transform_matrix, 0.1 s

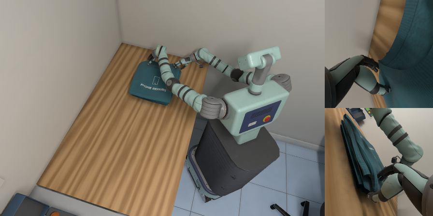R 616 155 853, 20 40 -89, 5 91 42, 46, tips 13 10 104, 18 68 105, 3 69 105. L 757 335 849, 10 58 -81, -87 45 21, 51, tips 12 -8 104, 18 -71 105, 3 -72 105. Base. Camera -392 765 2061, 50 -25 -83, -38 -92 5
right matrix: -0.979 0.047 0.197 0.616 0.125 0.906 0.404 0.155 -0.160 0.420 -0.893 0.853; gripper: 0.046; thumb: 0.013 0.010 0.104; index: 0.018 0.068 0.105; middle: 0.003 0.069 0.105
left matrix: -0.480 -0.871 0.103 0.757 -0.684 0.445 0.578 0.335 -0.550 0.208 -0.809 0.849; gripper: 0.051; thumb: 0.012 -0.008 0.104; index: 0.018 -0.071 0.105; middle: 0.003 -0.072 0.105
base: 0.000 0.000 0.000

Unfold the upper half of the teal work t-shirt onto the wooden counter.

right matrix: -0.979 0.047 0.197 0.615 0.125 0.906 0.404 0.158 -0.160 0.420 -0.893 0.852; gripper: 0.036; thumb: 0.013 0.014 0.104; index: 0.018 0.064 0.105; middle: 0.003 0.065 0.105
left matrix: -0.480 -0.871 0.102 0.754 -0.683 0.445 0.579 0.337 -0.550 0.208 -0.809 0.849; gripper: 0.040; thumb: 0.012 -0.013 0.104; index: 0.018 -0.066 0.105; middle: 0.003 -0.067 0.105
base: 0.000 0.000 -0.001
